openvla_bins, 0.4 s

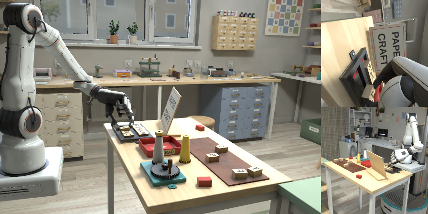R -164 85 1254, 32 84 -45, 93 -19 31, 20, tips 21 38 176, 22 94 178, 9 63 90, -15 60 80, -31 60 72. Camera 435, 3 -97 -24

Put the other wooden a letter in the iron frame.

132 133 128 121 123 148 9 128 128 128 128 128 128 128 128 128 128 128 128 128 128 128
